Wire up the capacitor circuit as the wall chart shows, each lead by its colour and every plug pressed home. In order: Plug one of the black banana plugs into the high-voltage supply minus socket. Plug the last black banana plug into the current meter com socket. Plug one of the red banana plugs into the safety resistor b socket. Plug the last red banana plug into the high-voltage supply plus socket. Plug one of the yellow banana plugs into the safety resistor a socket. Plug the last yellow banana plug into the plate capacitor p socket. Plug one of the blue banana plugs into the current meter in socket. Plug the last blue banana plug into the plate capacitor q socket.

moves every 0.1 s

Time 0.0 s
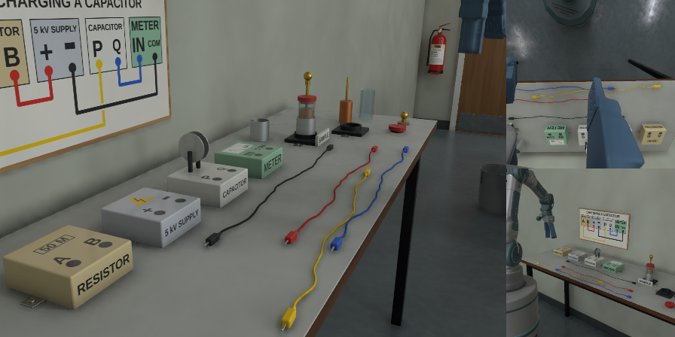C518 R587518451501600500431500427090e673411450

R502499500
B502503500
B508512500
B516523500
B523535499
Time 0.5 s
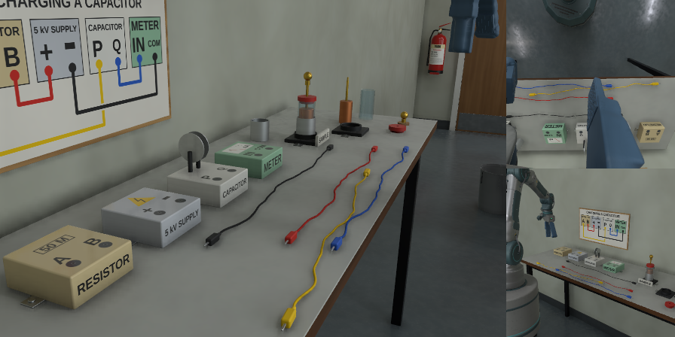C518 R581518450500600500431500427090e667411449

B529544499
B534552499
B537555500
B537556500
B536554499
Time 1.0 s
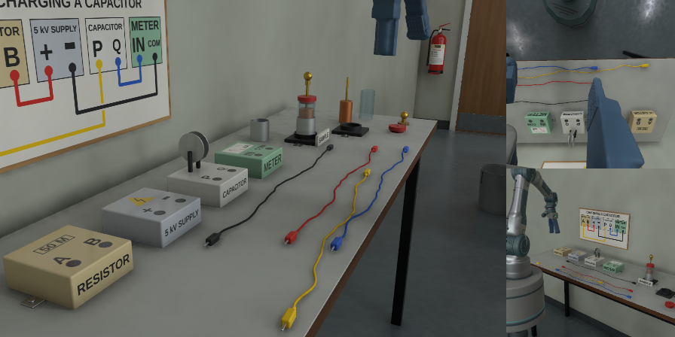C518 R550518443501600500431500427090e638411442

B532549499
B527541499
B520530500
B512518500
hold
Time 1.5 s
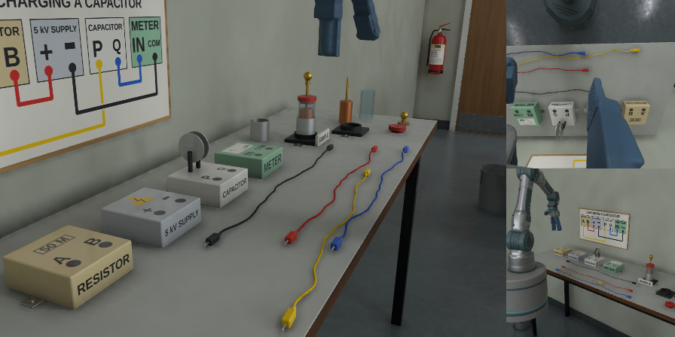C518 R531518438501600500431501428090e618411437

hold
hold
hold
hold
hold
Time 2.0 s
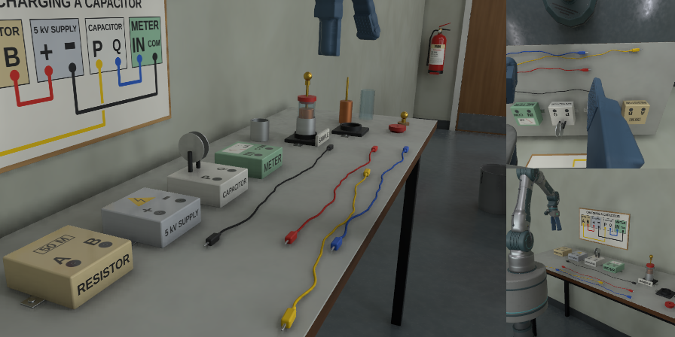C518 R531518438501600500431500428090e617411437

R502498500
hold
hold
hold
R499499501499502500460
R496500501497504500460
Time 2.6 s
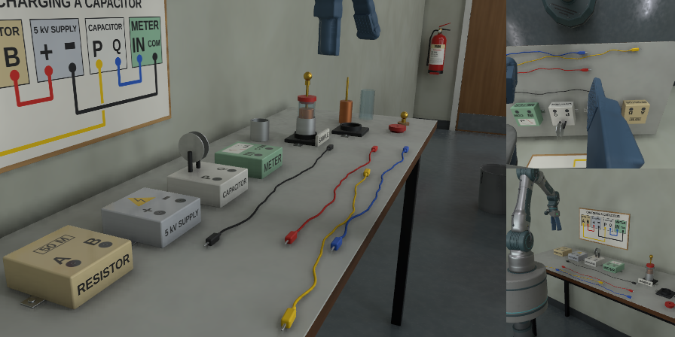C518 R531518439501600499430500429090e617411437

R491501503494507500460
R486502504491510500460
R482502505489513499460
R480503505488514499500
R478503505488515499500
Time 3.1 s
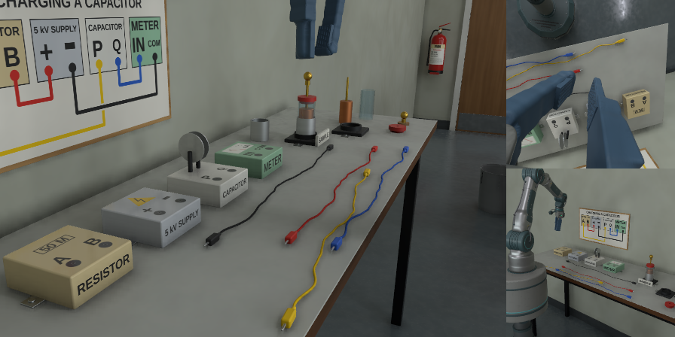C518 R522520441500598482417490445024e609415441

R479504505488515500500
R479504506487515500500
R479504506487515500500
R478503506487515500500
R478503505488515500500
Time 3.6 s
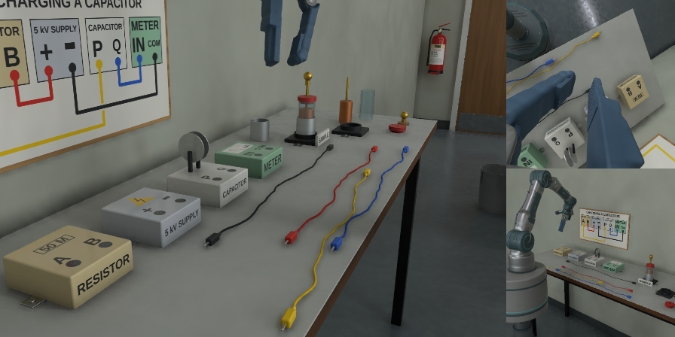C518 R510522444494592462406482472024e599421448

R478503505487515500500
R478504505487515499500
R478505506487515499500
R478504506488515500500
R479504506488515500500
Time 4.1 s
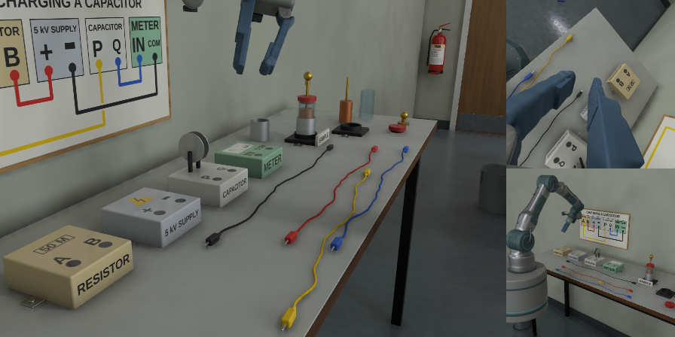C518 R498525446484582446402481501024e591428455

R479505506488515500500
R478506506487515500500
R479508506488515500500
R482509505490513500500
R485510504492509500500
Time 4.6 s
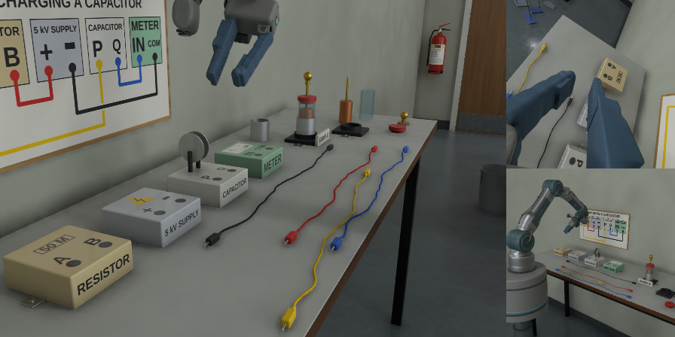C518 R488529449470571436405485528024e585435461

R490509503495505500500
R495507502498503501500
R499502501
hold
R502498500500500500500
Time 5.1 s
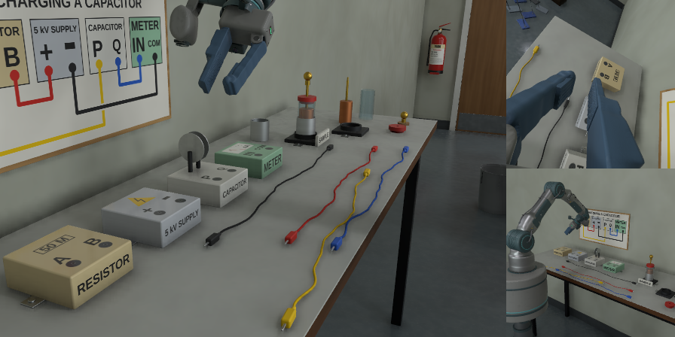C518 R485532450468569435406486532024e583438463

R502499500
hold
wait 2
R503497500
hold
R503497500
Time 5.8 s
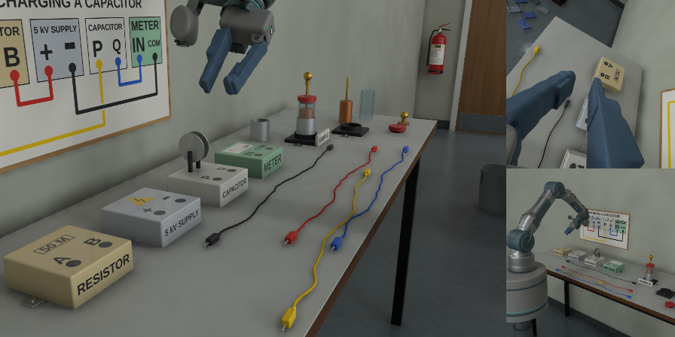C518 R485532450468569435406486532024e583437463

hold
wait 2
R502500500
R502504500e498509501
R501510500e498515501
R501516500e498521501
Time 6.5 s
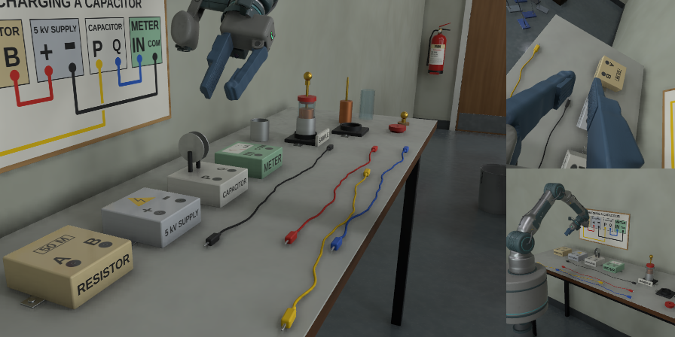C518 R485535450468569435406486532024e583440463

R501520500e498523501
R502525500e497526502
R502526500e497526502
R502523500e497525502
R502520500e498524501
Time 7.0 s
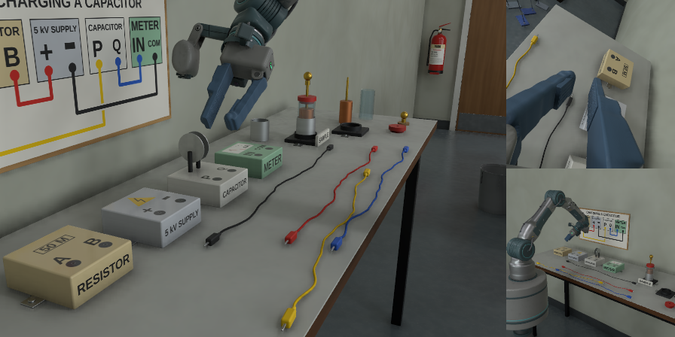C518 R485547450468569435406486532024e582451463

R502520500e498524501
R502519500e498524501
R501520500e498524501
R501519500e498524501
R502521500e498525501
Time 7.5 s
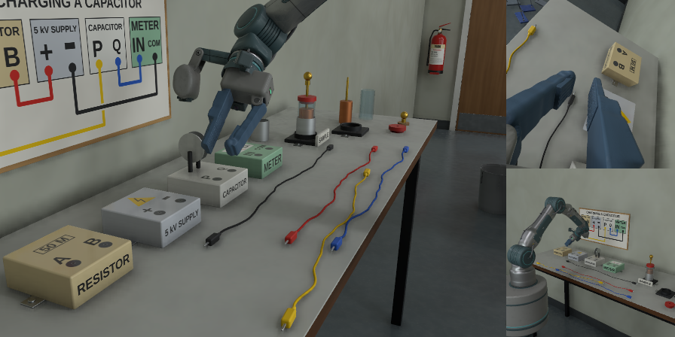C518 R485558450468569435406486532024e582462463

R502522500e498525501
R502521500e498525501
R501519500e499524501
R501519500e499524501
R501521500e498525501
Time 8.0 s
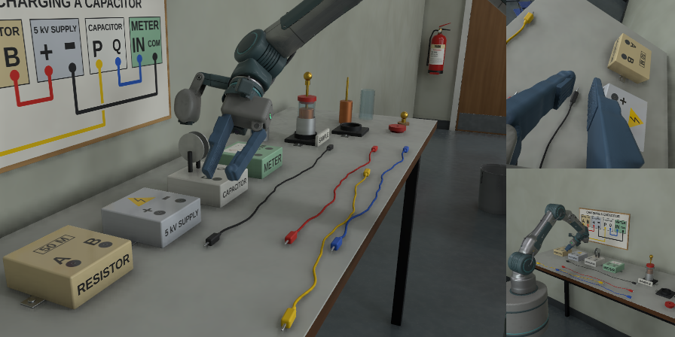C518 R485569450468569435406486532024e582473463

R502521500e498525501
R502522500e498525501
R502520500e499524501
R501521500e498525501
R501521500e498525501
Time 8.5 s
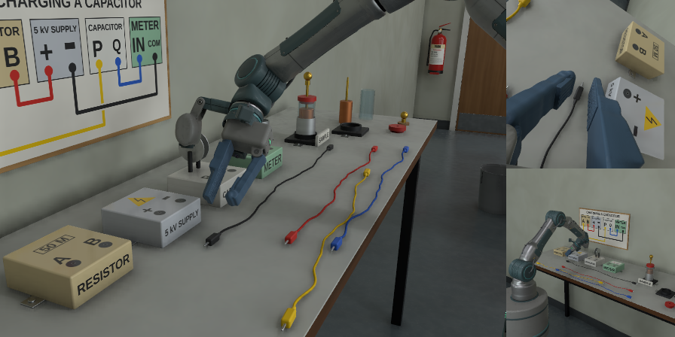C518 R486581450468569435406486532024e582484463

R501521500e498525501
R502519500e499524501
R502515500e501522500
R502510500e500517500
R501504500e499511501
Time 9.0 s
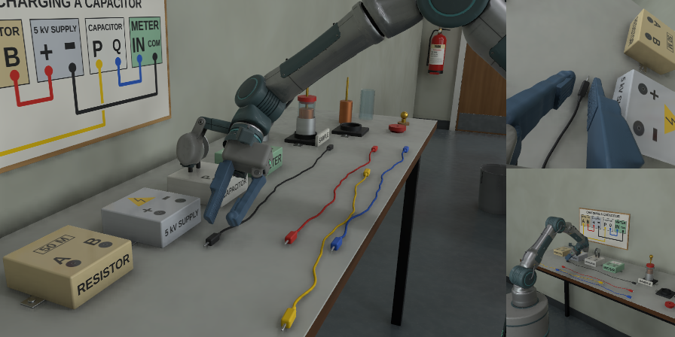C518 R486589450468569435406486532024e583494463

hold
hold
hold
R501501500
R500502499
R499504499500499500500
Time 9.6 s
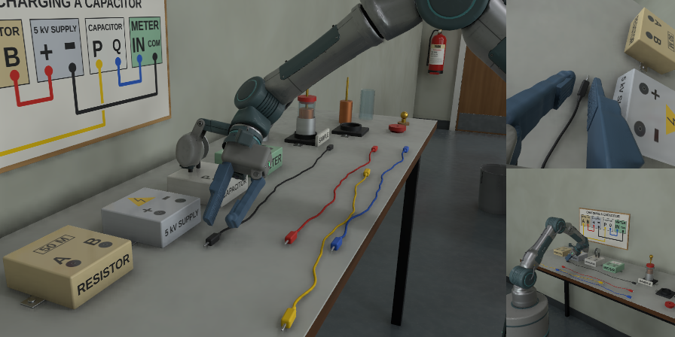C518 R485590450468569435406486532024e583495463

R499504499
R499504499
R499503499
R499504499
R500504500
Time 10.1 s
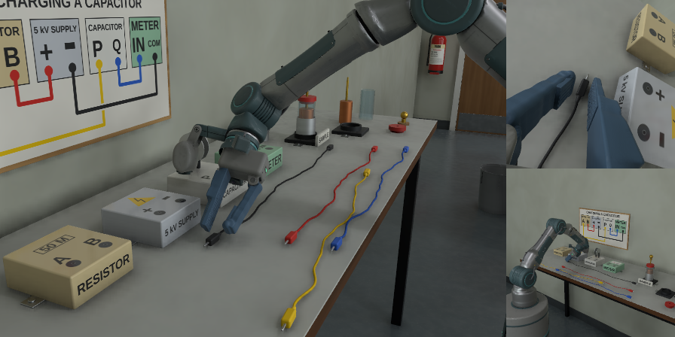C518 R484593449469569435406486531024e581497463

R501504500
R502504500
R501504500
R501504500
R501503500
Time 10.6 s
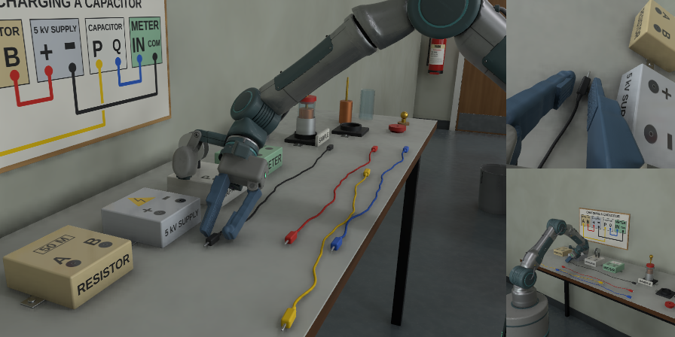C518 R484595449469569435406486531024e580499463

R502503500
R502503500
R501498500
hold
hold
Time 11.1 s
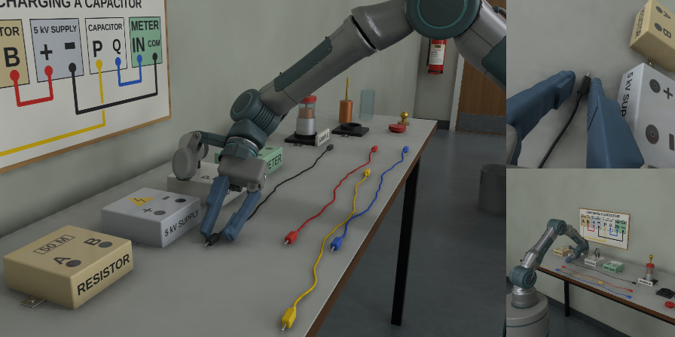C518 R484596449469569435406486531024e579499464

hold
hold
hold
R502499500500500500476
hold
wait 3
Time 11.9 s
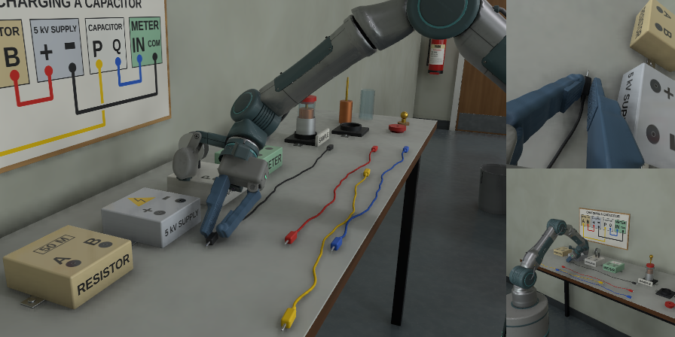C518 R484596449469569435406486531011e580499464

R501495500
R501491500500499500500
R501484500
R502479500
R502481500
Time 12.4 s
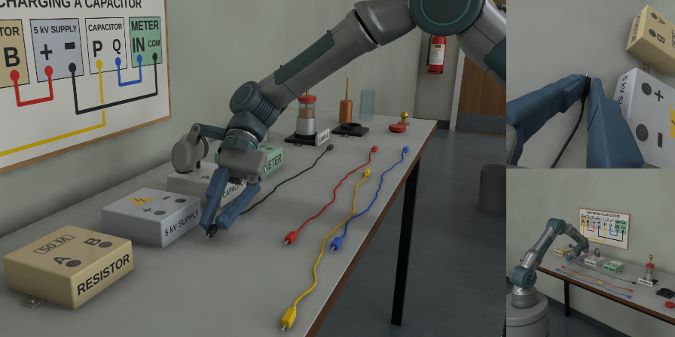C518 R484591449469569435406486530010e581497463

R502489499
R501497499
hold
hold
R501494501501500501500
